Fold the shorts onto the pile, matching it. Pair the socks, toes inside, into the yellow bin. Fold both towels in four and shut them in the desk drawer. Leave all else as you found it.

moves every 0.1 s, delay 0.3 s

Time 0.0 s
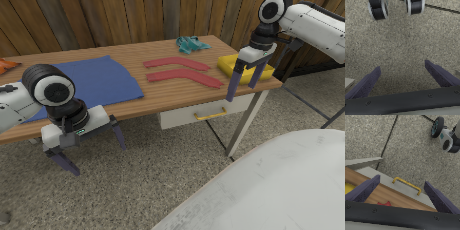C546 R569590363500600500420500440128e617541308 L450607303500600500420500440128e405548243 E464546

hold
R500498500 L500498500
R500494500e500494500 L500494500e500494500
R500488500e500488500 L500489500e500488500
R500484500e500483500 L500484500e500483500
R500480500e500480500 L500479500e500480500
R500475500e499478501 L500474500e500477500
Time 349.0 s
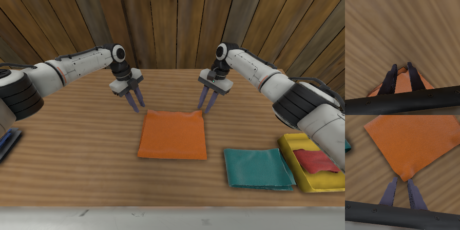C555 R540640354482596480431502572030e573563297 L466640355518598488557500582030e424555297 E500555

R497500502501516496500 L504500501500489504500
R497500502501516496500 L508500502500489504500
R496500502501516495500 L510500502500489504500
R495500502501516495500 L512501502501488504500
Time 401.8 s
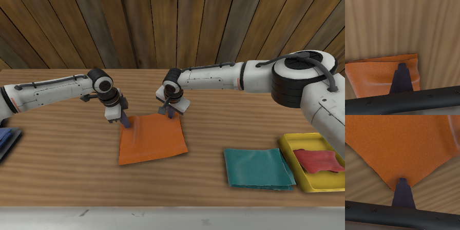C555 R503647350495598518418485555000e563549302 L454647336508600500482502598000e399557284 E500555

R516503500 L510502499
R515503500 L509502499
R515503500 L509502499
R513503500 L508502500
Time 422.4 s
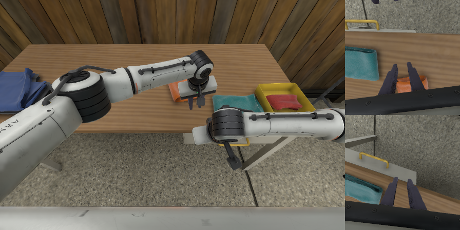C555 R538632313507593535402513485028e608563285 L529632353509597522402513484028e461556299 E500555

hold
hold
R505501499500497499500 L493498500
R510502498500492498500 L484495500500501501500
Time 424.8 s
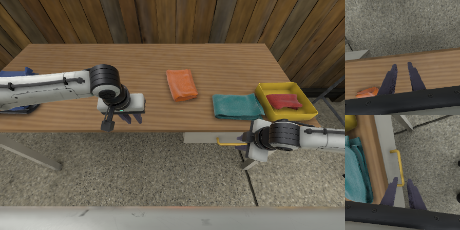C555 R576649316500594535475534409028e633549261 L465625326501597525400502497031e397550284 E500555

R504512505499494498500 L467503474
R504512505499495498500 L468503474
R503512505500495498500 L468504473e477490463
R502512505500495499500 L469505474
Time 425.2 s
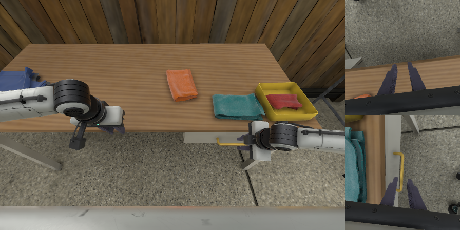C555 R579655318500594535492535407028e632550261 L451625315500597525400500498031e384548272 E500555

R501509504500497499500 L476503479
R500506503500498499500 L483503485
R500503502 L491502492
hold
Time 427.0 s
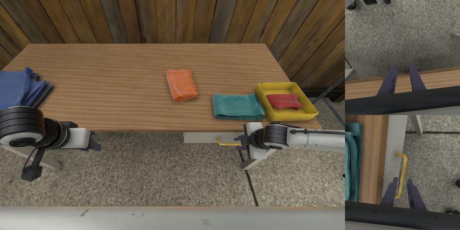C555 R580664322500594534501534406028e629554266 L434627300500597525400500499031e370543247 E500555

R500513505
R500511504
R500507503500500500492
R500503502
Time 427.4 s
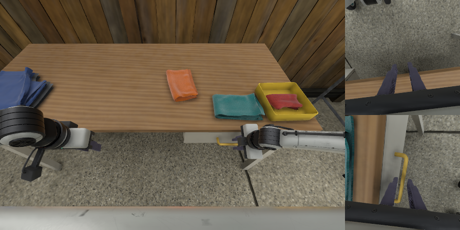C555 R580670324500594535502535406028e626557268 L434627300500597525400500499031e370543247 E500555

R499501501
R500500501
R500500501500500500492
hold
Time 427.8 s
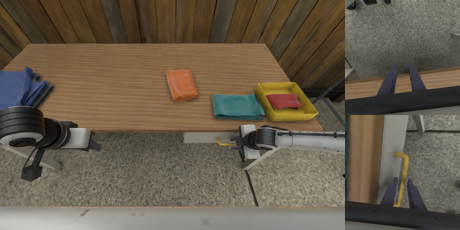C555 R580674326499594535502535406028e624559269 L434627300500597525400500499031e370543247 E500555

R500500501500500500495
hold
hold
R500500502
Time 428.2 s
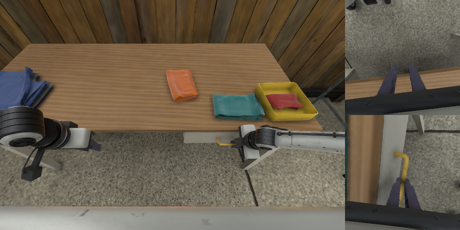C555 R580674326499594535502535406012e624559269 L434627301500597525400500499031e370543247 E500555

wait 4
R500499501
R500499500
R500499497
R500499493
R500499488
R500500483
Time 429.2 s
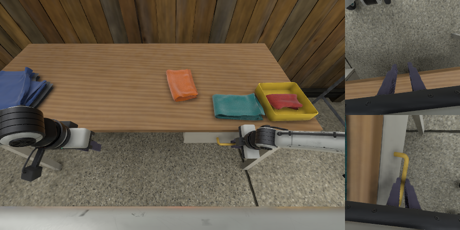C555 R580674326499594534502534406012e624559269 L434627300500597525400500499031e370543247 E500555

R501500479
R501500475
R501500473
R501500470
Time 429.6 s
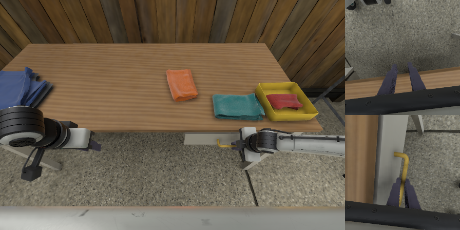C555 R580674323500594535502535406012e625560267 L434627300500597525400500499031e370543247 E500555

R501500468
R501500466
R502500466
R502500466
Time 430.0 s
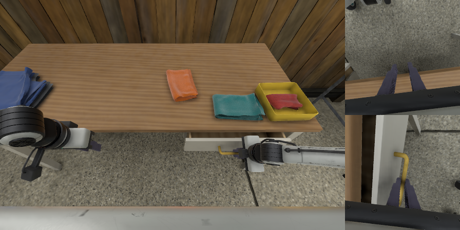C555 R580674313500593536502536407012e629560261 L434627300500597525400500499031e370543247 E500555

R502500466
R502500465
R502500466
R502500468498500500500
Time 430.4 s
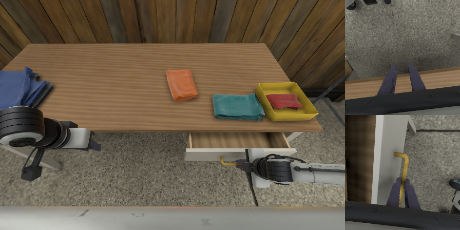C555 R580674300499593536502536407012e632560255 L434627300500597525400500499031e370543247 E500555

R502500471
R502500474
R503500478
R503500481
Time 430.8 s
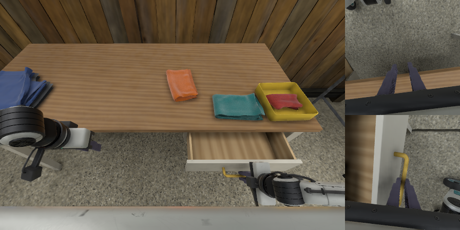C555 R580674288499593536502536407012e634560249 L434627300500597525400500499031e370543247 E500555

R503500484
R503500487
R503500491
hold
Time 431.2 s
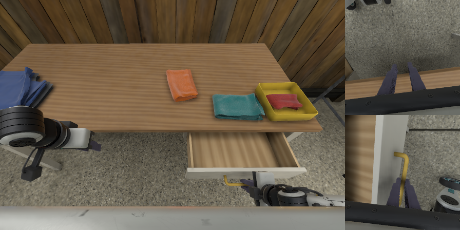C555 R580674280499593536502536407012e636560245 L434627300500597525400500499031e370543247 E500555

hold
hold
R503500493
R503500490498501499500
R503500488
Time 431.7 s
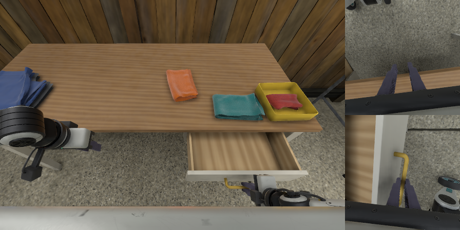C555 R580674278499593536502536407012e636560244 L434627300500597525400500499031e370543247 E500555

R503500489
R503500489498501499500
R503500489
R503500489
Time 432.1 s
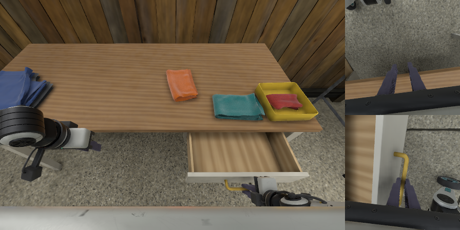C555 R580674276499594535502535406012e636560244 L434627300500597525400500499031e370543247 E500555

R503500489
R503500489
R503500489
R503500489
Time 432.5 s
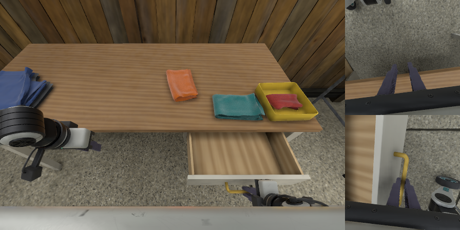C555 R580674273499594535502535406012e636560243 L434627300500597525400500499031e370543247 E500555

R503500489
R503500489
R503500489
R503500489
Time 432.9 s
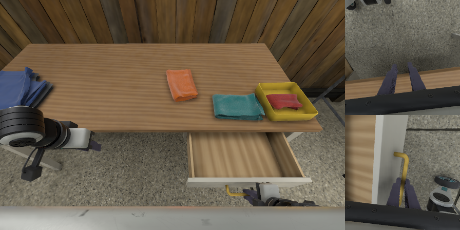C555 R580674271499594535502535406012e637560242 L434627300500597525400500499031e370543247 E500555

R503500489
R503500489
R503500489
R503500489
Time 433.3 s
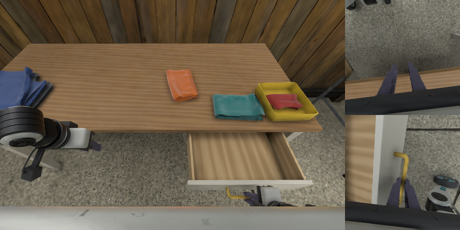C555 R580674268499594535502535406012e637560241 L434627300500597525400500499031e370543247 E500555

R503500489
R503500489
R503500489
R503499489
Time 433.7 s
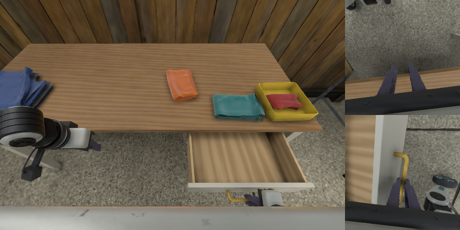C555 R580674266499594535502535406012e637560240 L434627300500597525400500499031e370543247 E500555

R503499488
R503499489
R503499489
R503499489
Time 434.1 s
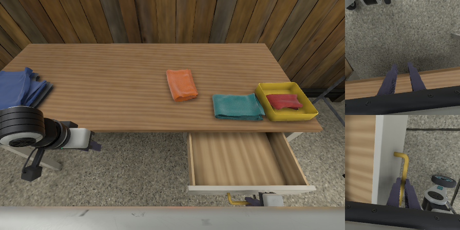C555 R580674263499594535502535406012e637560239 L434627300500597525400500499031e370543247 E500555

R503499489
R503499489
R503499489
R503499489
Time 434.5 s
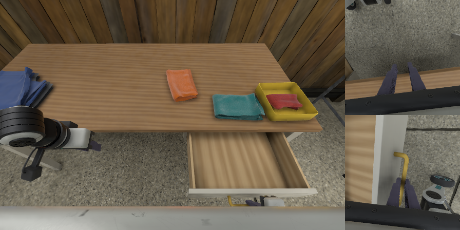C555 R580674261499594535502535406012e637560239 L434627300500597525400500499031e370543247 E500555

R503499490
R503499490
R503499489
R503499488
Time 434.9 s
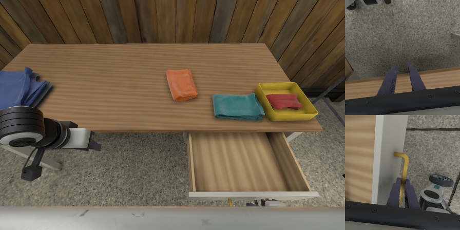C555 R580674258499594535502535406012e637560238 L434627300500597525400500499031e370543247 E500555

R503499489
R503499489
R503499489
R503499489
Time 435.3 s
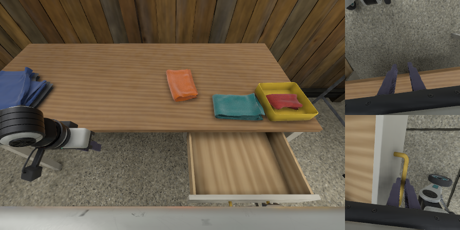C555 R580674256499594535502535406012e637561237 L434627300500597525400500499031e370543247 E500555

R503499489
R503499489
R503499490
hold
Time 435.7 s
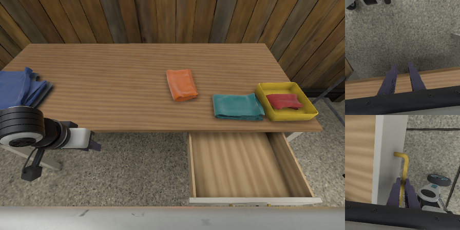C555 R580674253499594535501535406012e637561236 L434627300500597525400500499031e370543247 E500555

hold
hold
R500500500500500500500
hold
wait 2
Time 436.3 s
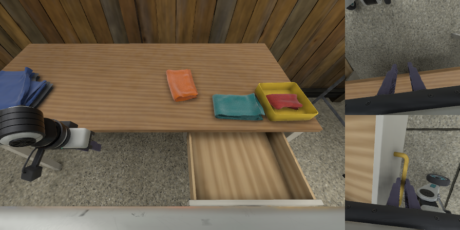C555 R580674252499594535502535406012e637561236 L434627300500597525400500499031e370543247 E500555

R500500500500500500510
R500500500500500500508
hold
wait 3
R501500499500500500506
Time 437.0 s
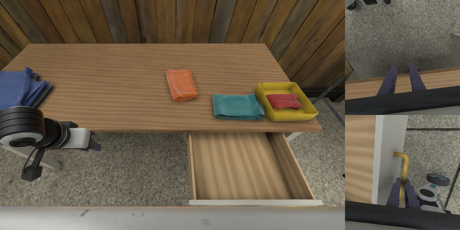C555 R580674252499594535502535406012e637561236 L434627300500597525400500499031e370543247 E500555

R502499496499500499500
R503499494498501499500
hold
hold
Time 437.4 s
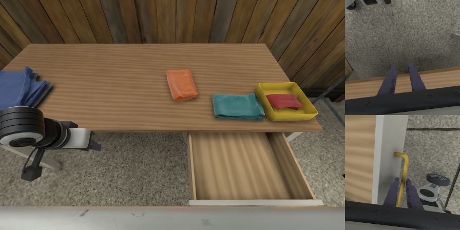C555 R581674252499594535502535406020e637561236 L434627300500597525400500499031e370543247 E500555

hold
R500498499
R500493497
R500488495
R500485494
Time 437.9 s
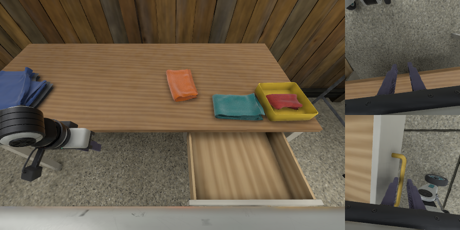C555 R581673250500594533501533406026e638561236 L434627300500597525400500499031e370543247 E500555

R502483495500500501500
R506482497499500504500
R511480500497501507500
R517474503495501512500
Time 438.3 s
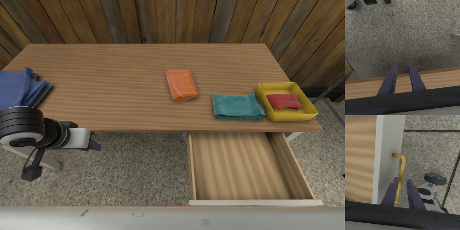C555 R581670249500594533501533406026e639557234 L434627300500597525400500499031e370543247 E500555

R518470504494502516503
R513471505494502517500
R507474509494504515505
R503479515494509510500
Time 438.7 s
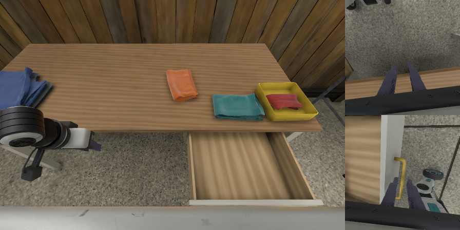C555 R586659248490595528497528404026e642538224 L434627300500597525400500499031e370543247 E500555

R499485519493513505503
R497488524492515503500
R497489529491515503503
R497490533491515503500
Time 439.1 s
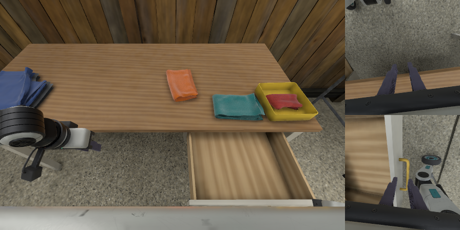C555 R590648252472594521484517403031e640519219 L434627300500597525400500499031e370543247 E500555

R497492536492516502503
R495492537492516502500
R494491538493515503500
R493491540495516501500
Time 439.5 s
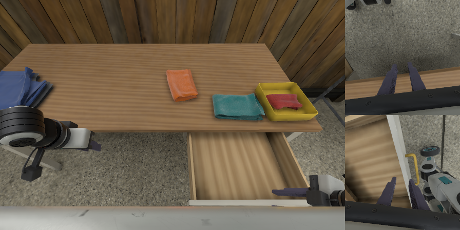C555 R589643264472595514462503408037e639514231 L434627300500597525400500499031e370543247 E500555

R491491540496516499504
R491492538497515497500
R492493537498514497500e497585486
R490493539498514497500e485585504
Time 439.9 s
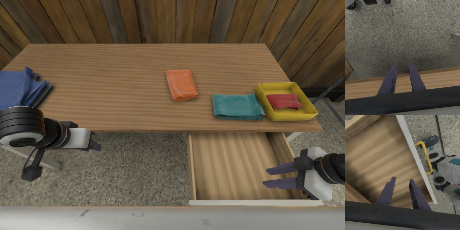C555 R587640279472596510444493418040e641522234 L434627300500597525400500499031e370543247 E500555

R486493541498514496504
R484494542498515496500
R484494542498515496500
R484495541498514497500
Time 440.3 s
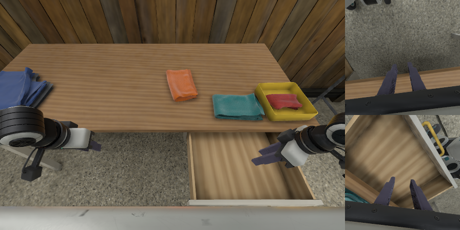C555 R582636298479597512424491435044e639557230 L433627301500597525400500499031e370543248 E500555

R484496541498514497504
R484497542498514496500
R485498542498515496500
R487500543499514496500
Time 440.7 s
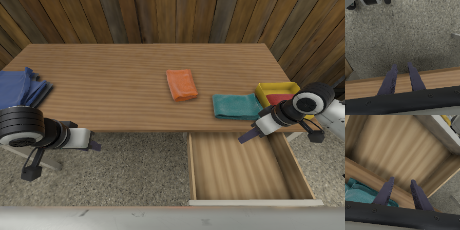C555 R575633316486598512411493455048e626578247 L434627300500597525400500499031e370543247 E500555

R488502543500512494500
R488504543501511493500
R488505543501511493500
R489506543501511494500
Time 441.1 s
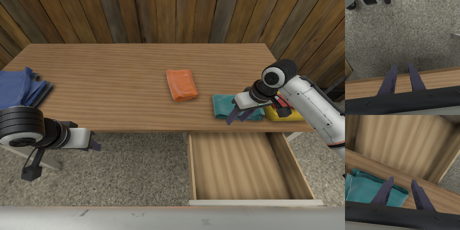C555 R568632335495599510403497475052e611583267 L434627300500597525400500499031e370543247 E500555

R490507543502511494500
R492507536502510494500
R494505526502507495500
R497504515
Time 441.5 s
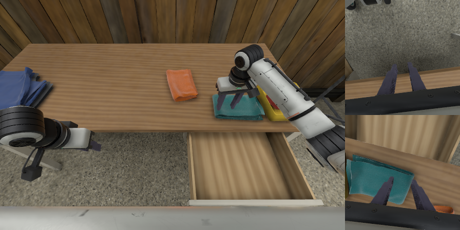C555 R563634354506599509401507493052e593579283 L434627300500597525400500499031e370543247 E500555

R500502506501501500500
R501501501
hold
hold
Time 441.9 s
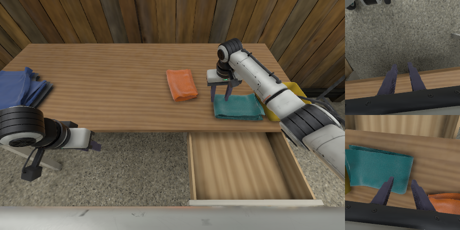C555 R560636366514599509401514503052e580573291 L434627300500597525400500499031e371543247 E500555

hold
hold
R500501499
hold
